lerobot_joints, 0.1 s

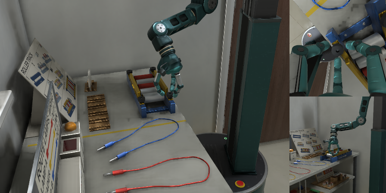R joints -39 2 77 40 -84 81, 268 245 83, 1 1 -100, 67 -74 0, 42, tips 0 -29 152, 25 14 152, -26 15 152. Torso joints 819. Base. Camera 277 1278 603, 8 -88 -46, -100 -7 -5
{"j1.pos": -39.2, "j2.pos": 2.5, "j3.pos": 77.3, "j4.pos": 40.2, "j5.pos": -83.6, "j6.pos": 80.6, "grip.pos": 28, "thumb_x.pos": 0.0, "thumb_y.pos": -29.3, "thumb_z.pos": 152.5, "index_x.pos": 25.0, "index_y.pos": 14.4, "index_z.pos": 152.4, "middle_x.pos": -25.5, "middle_y.pos": 14.8, "middle_z.pos": 152.2, "t1.pos": 819.2, "forward.pos": 0.0, "left.pos": 0.0, "turn_left.pos": 0.0}

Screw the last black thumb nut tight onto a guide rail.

{"j1.pos": -40.9, "j2.pos": 9.0, "j3.pos": 69.0, "j4.pos": 34.5, "j5.pos": -98.7, "j6.pos": 58.9, "grip.pos": 29, "thumb_x.pos": 0.0, "thumb_y.pos": -30.2, "thumb_z.pos": 152.3, "index_x.pos": 25.0, "index_y.pos": 15.2, "index_z.pos": 152.5, "middle_x.pos": -25.7, "middle_y.pos": 14.9, "middle_z.pos": 152.2, "t1.pos": 819.2, "forward.pos": 0.0, "left.pos": 0.0, "turn_left.pos": 0.0}
